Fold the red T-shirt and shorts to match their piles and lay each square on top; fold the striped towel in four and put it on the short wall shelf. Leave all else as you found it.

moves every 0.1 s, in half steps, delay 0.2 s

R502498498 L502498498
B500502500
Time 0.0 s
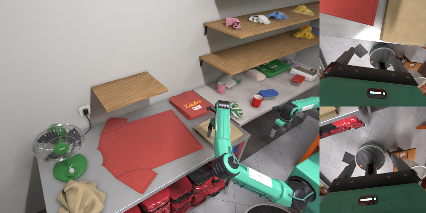C538 R699749492499600500587500549110e783710528 L587733473501600500587499549110e572693383

B500507500
B499515500
B499522500
R497498496 B499529500
B499536500
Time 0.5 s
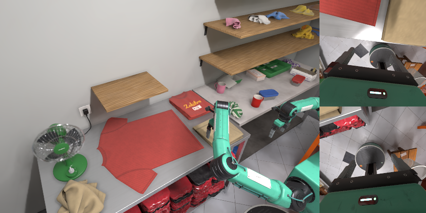C538 R694749489499600500587501549110e778710525 L582733470501600500587500549110e567693380

B499543500
B498549500
B498554499
B498558499
B498563500
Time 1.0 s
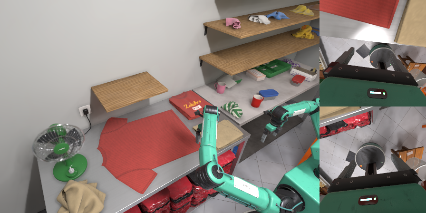C538 R674749477499600500587501548110e758710513 L562733458501600500587499549110e547693368

B497566500
B497569500
B498571500
B498573500
B498573500
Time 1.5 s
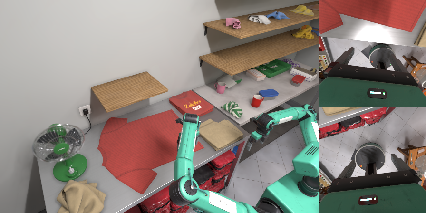C538 R643749459499600500587500548110e727710495 L531733440501600500587499549110e516693349

B497572500
B497571500
B497569500
B498567499
B498564499
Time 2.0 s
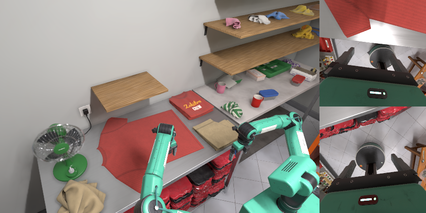C538 R610749439499600500588500548110e694710475 L497733420501600500587499549110e483693330

B498560500
B498554500
B498549500
B498543500
B499537500
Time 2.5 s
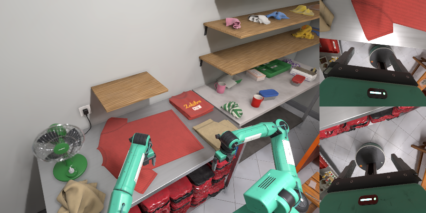C538 R585749424500600500588500548110e672710461 L473733405501600500587499548110e460693317

B499530500
L504498501 B499524500
B500516500
B500508500
hold
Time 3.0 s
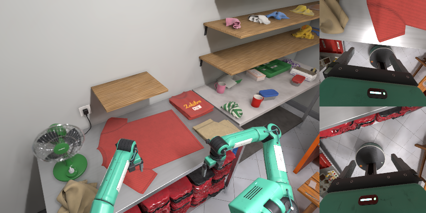C538 R570749415500600500588500548110e656710452 L458733397501600500587499548110e444693307

hold
hold
hold
hold
hold
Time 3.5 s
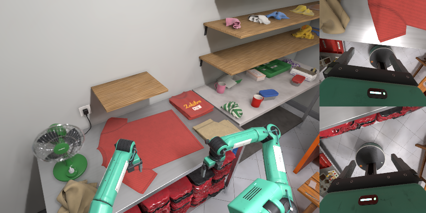C538 R570749415499600500588500548110e654710451 L458733396501600500587499548110e442693306

hold
R502504538507500505491 L514518502507500505491
R501510579513500508482 L523538506513500508482
R504514597518500509500 L530546509518500509500
R502514599518500509489e534522498 L528544510518500509489
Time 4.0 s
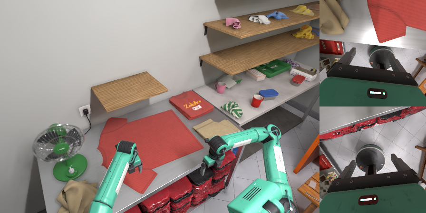C538 R569750423497600505588501548092e657712451 L460738397498600505587500548092e442695305

R501514595520500509500e536520498 L528544508518500511500
R501516595520500511489e532520497 L526546510520500511489
R499516595522500513500 L526546510522500511500
R500518597522500513486 L524546510522500511485e495510495
R499520595524500512500 L524546510522502513500
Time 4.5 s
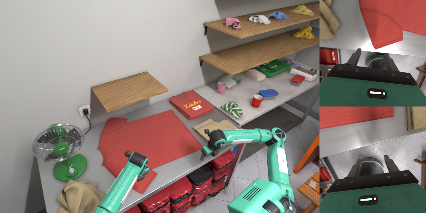C538 R569754447489597520588500548070e665717451 L466749400489597520587500549070e440698303

R499522593527500514488 L522546511525500514489
R497524584527500514500 L518546511524500512500
R498528573522500513500 L514546510522502511500
R497540569513500508500 L511552508513502506500
R497554569507500503500 L511556508e498512527
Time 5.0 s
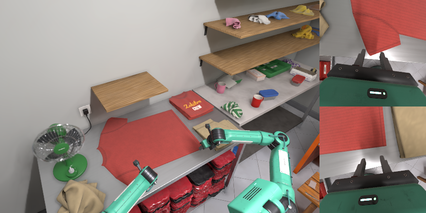C538 R569761473477588541587500548044e673726450 L472763404477588542588500548044e438703302

R497568559 L506556513e499508533
R499570543500500502497 L502548514500500500497
R501544520500500502497 L499528508500500500497
R503514506 L500508500500500500497
R502498498502500500500
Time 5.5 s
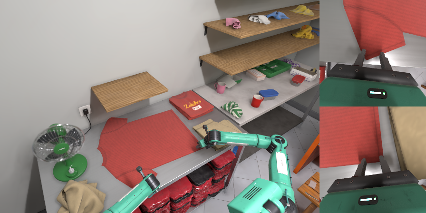C538 R568777487476587543588501548041e674733451 L473777407476587543588500548041e437706308

hold
L500498500
hold
hold
hold
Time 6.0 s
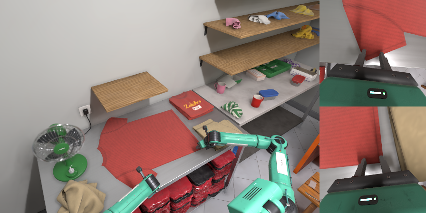C538 R568777487476587544588500548041e674733451 L473777407476587543588500548041e437706308

hold
R500496498
L502496498
R501496496
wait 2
L500498498
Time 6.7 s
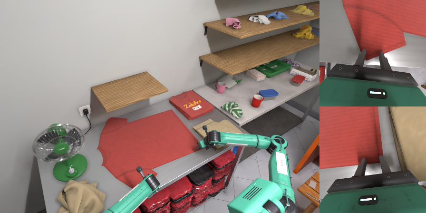C538 R568776486476587544588500548041e674733451 L473776407476587543588500548041e437706308

hold
R500502500 L502504498
R500508502 L501510496
R502512502 L501512496
R502510502 L500512498
R502510500 L502512498
R500510500 L502512498
